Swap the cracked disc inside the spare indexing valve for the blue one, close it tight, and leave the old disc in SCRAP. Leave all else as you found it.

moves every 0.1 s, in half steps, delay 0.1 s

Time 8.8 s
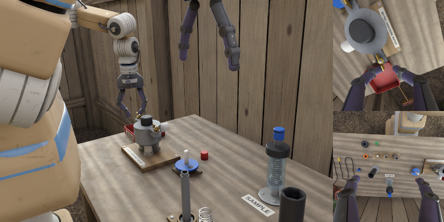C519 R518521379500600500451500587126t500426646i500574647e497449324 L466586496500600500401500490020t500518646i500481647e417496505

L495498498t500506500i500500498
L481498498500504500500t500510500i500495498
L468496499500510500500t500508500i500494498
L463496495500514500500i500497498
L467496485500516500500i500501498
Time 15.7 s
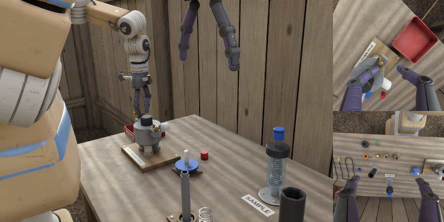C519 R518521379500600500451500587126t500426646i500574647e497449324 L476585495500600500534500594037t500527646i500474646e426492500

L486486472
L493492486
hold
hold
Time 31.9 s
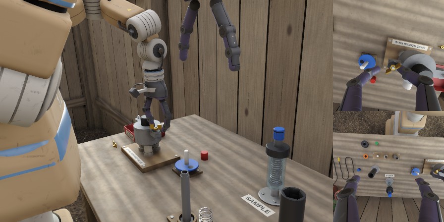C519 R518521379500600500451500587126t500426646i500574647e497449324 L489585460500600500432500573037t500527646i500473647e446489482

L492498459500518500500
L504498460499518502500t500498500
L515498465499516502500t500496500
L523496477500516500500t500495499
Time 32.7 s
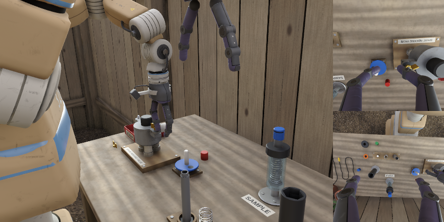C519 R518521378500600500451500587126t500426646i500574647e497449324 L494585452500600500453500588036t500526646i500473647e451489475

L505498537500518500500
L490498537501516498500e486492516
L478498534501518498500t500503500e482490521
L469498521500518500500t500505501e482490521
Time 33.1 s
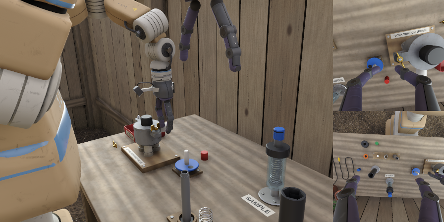C519 R518521378500600500451500587126t500426646i500574647e497449324 L495585459500600500465500594033t500522645i500473647e450488476

L463498505500518500500t500506501e483492519
L462498492500516500500t500506501e485490513
L461498485500518500500
L463498479499516502500t500503501
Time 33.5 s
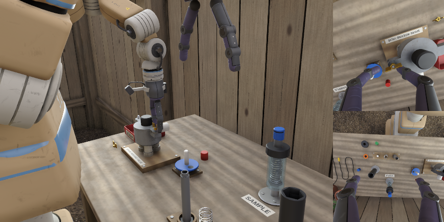C519 R518521379500600500451500587126t500426646i500574647e497449324 L489585460501600500476500597037t500527646i500473647e446486480

L470498469499518502500
L481496463500516500500
L492496459500516500500t500497499
L504496467500516500500t500495499
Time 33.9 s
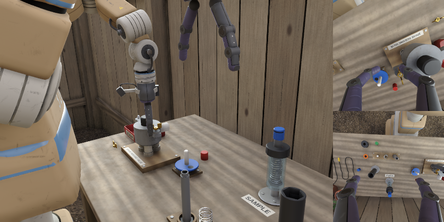C519 R518521379500600500451500587126t500426646i500574647e497449324 L483585454500600500489500599042t500532647i500473647e445484480

L517498477500518500500t500494499
L527498492500518500500t500494499
L533498504500518500500t500495499
L531496514498518499500
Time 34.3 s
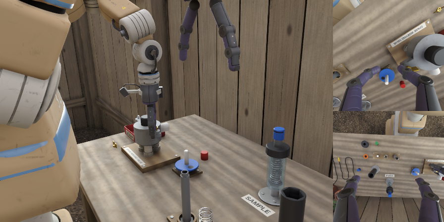C519 R518521378500600500451500587126t500426646i500574647e497449324 L487585450500600500502500600037t500527646i500473647e448485476

L524498524500518500500
L512498532500518500500t500501500
L500498535501518498500t500502500e493508516
L488496532501516498500e486508527
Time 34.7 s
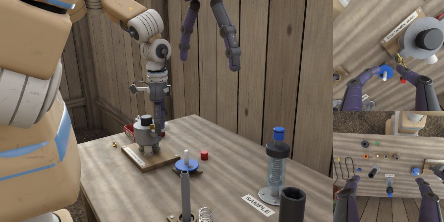C519 R518521378500600500451500587126t500426646i500574647e497449324 L492585455499600500515500599036t500526646i500473647e449485475

L475498522500516500500e485502524
L468498512500518500500
L463498505500518500500
L464496497500514500500
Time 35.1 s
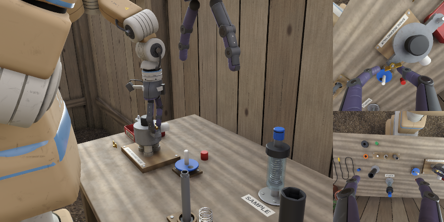C519 R518521379500600500451500587126t500426646i500574647e497449324 L488585459500600500526500597037t500527646i500473647e446485480

L470496493500512500500
L485496500500510500500
L504494517
L524490519
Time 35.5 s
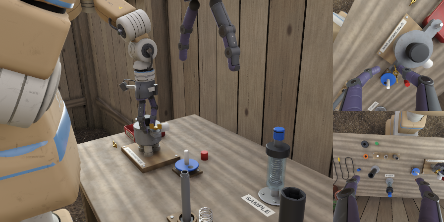C519 R518521378500600500451500587126t500426646i500574647e497449324 L483585460500600500535500594037t500527646i500473647e443484483

L544486504
L543488493
L521492492
hold
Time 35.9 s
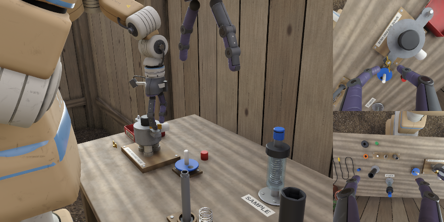C519 R518521379500600500451500587126t500426646i500574647e497449324 L491583461500600500535501594037t500527646i500473647e446484480

hold
hold
hold
hold
L500498500
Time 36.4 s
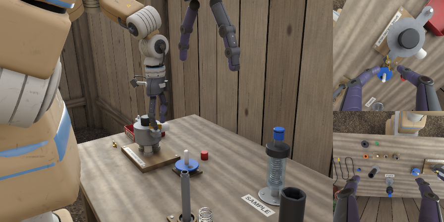C519 R518521379500600500451500587126t500426646i500574647e497449324 L491583461500600500535500594037t500527646i500473647e446484479

L499498502
hold
hold
hold
L498500499500492500500t500496500i500505500
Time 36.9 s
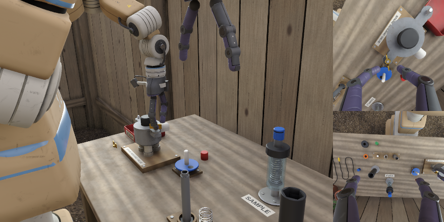C519 R518521379500600500451500587126t500426646i500574647e497449324 L491583461500600500535500594037t500527646i500473647e446484479

L498502499500486500500
L497506501500484500500t500496500i500505500
L497506501500486500500t500496500i500505500
L498506499t500496500i500505500
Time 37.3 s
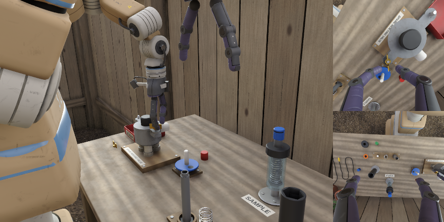C519 R518521378500600500451500587126t500426646i500574647e497449324 L491584461500600500528500596029t500523646i500478647e446486480

L496504498t500496500i500505500
Lt500496500i500505500
Lt500496500i500505500
Lt500496500i500505500
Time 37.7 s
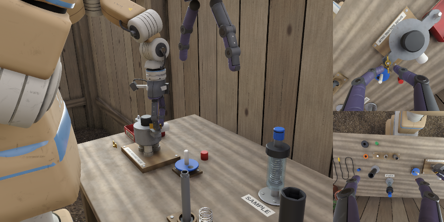C519 R518521379500600500451500587126t500426646i500574647e497449324 L491585462500600500524500597018t500518646i500483647e446487480

L498496499t500496500i500505500
L498494499t500496500i500505500
Lt500496500i500505500
Lt500496500i500505500
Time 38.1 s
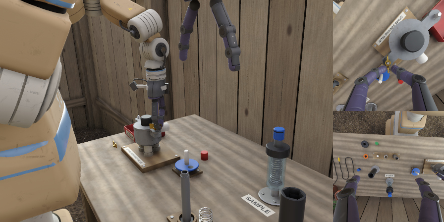C519 R518521379500600500451500587126t500426646i500574647e497449324 L491585462500600500524500597008t500513646i500489647e446486480

Lt500496500i500505500
Lt500496501i500504500
Lt500498499i500504498
Lt500494497i500511495
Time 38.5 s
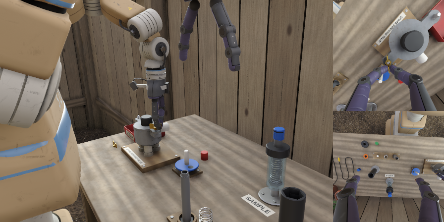C519 R518521378500600500451500587126t500426646i500574647e497449324 L491585462500600500524500597000t500509647i500493648e446486480

L498496499t500490494i500517491
L498492499t500489495i500517491
L498488499t500489495i500518491
L498484499
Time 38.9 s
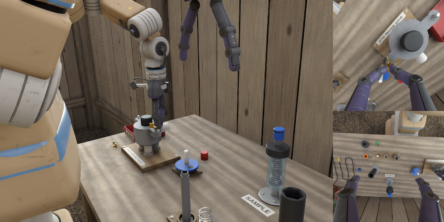C519 R518521378500600500451500587126t500426646i500574647e497449324 L491584462500600500524500597000t500509645i500494646e446486480

L498482499
L496482498
L496488498
hold
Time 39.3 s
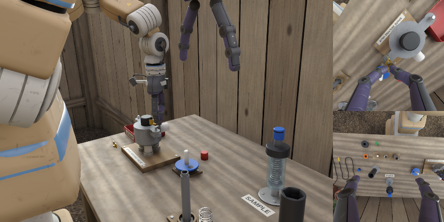C519 R518521379500600500451500587126t500426646i500574647e497449324 L491581462500600500524500597000t500509645i500494646e445484480

hold
L497498488501504498500
L494502473501508498500
L493516456500520500500
L490534439500534500500e527512468
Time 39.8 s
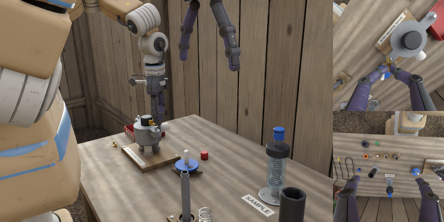C519 R518521379500600500451500587126t500426646i500574647e497449324 L491581459501600500527500596000t500509645i500494646e446484479

L488552427500544500500
L485568421500552500500
L487576426500552500500
L488582433501552498500
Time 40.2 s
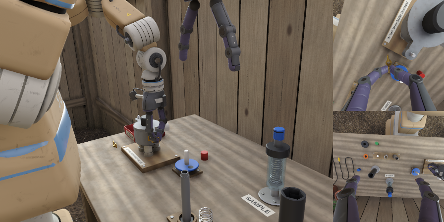C519 R518521378500600500451500587126t500426646i500574647e497449324 L489590447500600500550500587000t500509645i500494646e453489472

L490580448501548498500
L493576462500544500500e524568476
L494560480500532500500e513566495
L495542491499518497500e505550504
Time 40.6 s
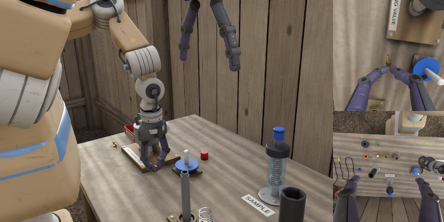C519 R518521378500600500451500587126t500426646i500574647e497449324 L487609434500600501580500561000t500509645i500494646e460501463

L496526498499508497500e501530503
L497514501e501518503
L497506501
hold
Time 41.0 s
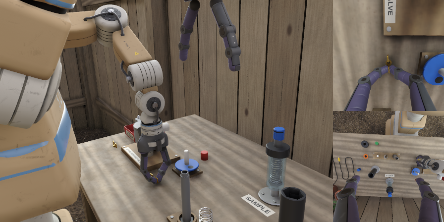C519 R518521378500600500451500587126t500426646i500574647e497449324 L487616433500600500585500553000t500509645i500494646e460509464

hold
hold
hold
L498498499t500494498i500509496
L498500499t500499500i500501500
